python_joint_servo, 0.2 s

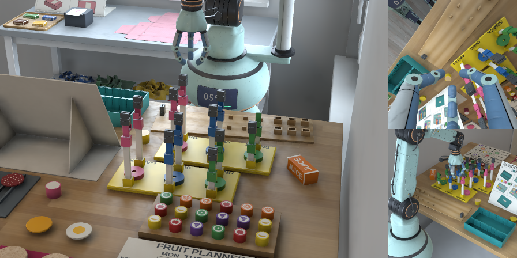R joints 3 4 110 0 59 -18, 404 -22 245, 1 0 -100, 97 25 1, 33, tips 0 -25 147, 21 12 147, -21 12 146. Torso joints 291. Base. Camera 1990 338 862, -87 -19 -46, -22 98 1
arm.servo_j([0.055, 0.064, 1.918, 0.006, 1.031, -0.309])
arm.gripper.move(0.033)
arm.move_thumb(0.000, -0.025, 0.147)
arm.move_index(0.021, 0.012, 0.147)
arm.move_middle(-0.021, 0.012, 0.146)
torso.move(0.291)
base.move(0.000, 0.000, 0.000)

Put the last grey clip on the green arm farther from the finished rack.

arm.servo_j([0.162, -0.007, 2.000, 0.011, 1.031, -0.365])
arm.move_middle(-0.022, 0.013, 0.146)
